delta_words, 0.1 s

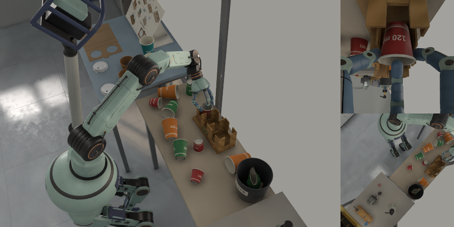R 108 1327 1119, 31 74 -60, 94 -34 7, 34, tips 0 -35 147, 30 17 147, 5 -3 135. Base. Camera 1437, -5 77 63, 100 6 0

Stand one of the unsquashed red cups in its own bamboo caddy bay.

R down 11 tipaway 0 close 15t500504499i495493498m500501500 B500500500
